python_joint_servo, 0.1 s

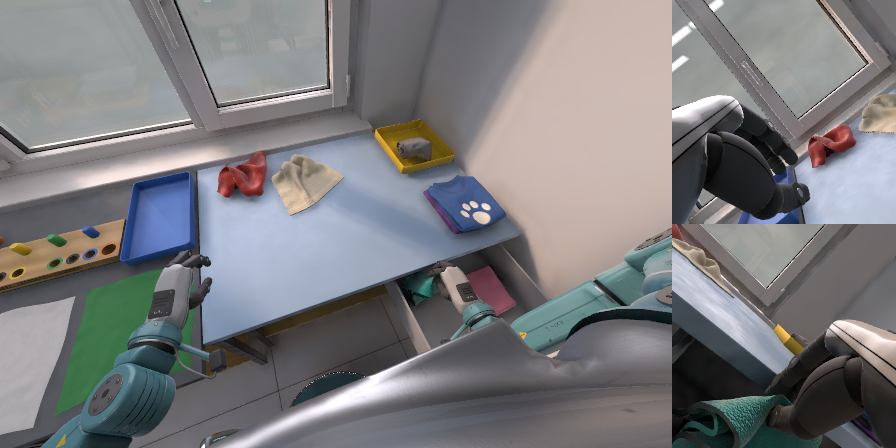R joints 33 66 -112 109 -64 -86 141, 314 -360 700, 59 -8 -80, 79 -12 59, 3, tips 8 32 124, 21 48 125, 4 52 126. L joints 5 46 -44 135 -40 -50 75, 435 152 853, 61 -18 -77, -77 9 -63, 21, tips 15 -29 124, 21 -65 125, 4 -65 125. Torso joints 263. Base. Head -20 54. Camera 154 -25 1307, 55 -20 -81, -34 -94 0
right.servo_j([0.579, 1.161, -1.962, 1.909, -1.126, -1.504, 2.457])
right.gripper.move(0.003)
right.move_thumb(0.008, 0.032, 0.124)
right.move_index(0.021, 0.048, 0.125)
right.move_middle(0.004, 0.052, 0.126)
left.servo_j([0.082, 0.799, -0.765, 2.353, -0.690, -0.871, 1.315])
left.gripper.move(0.021)
left.move_thumb(0.015, -0.029, 0.124)
left.move_index(0.021, -0.065, 0.125)
left.move_middle(0.004, -0.065, 0.125)
torso.move(0.263)
base.move(0.000, 0.000, 0.000)
head.move(-0.351, 0.951)

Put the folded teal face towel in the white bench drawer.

right.servo_j([0.557, 1.122, -1.950, 1.870, -1.101, -1.530, 2.460])
right.gripper.move(0.000)
right.move_thumb(0.016, 0.049, 0.120)
right.move_index(0.020, 0.038, 0.121)
right.move_middle(0.004, 0.046, 0.123)
left.move_middle(0.004, -0.066, 0.125)
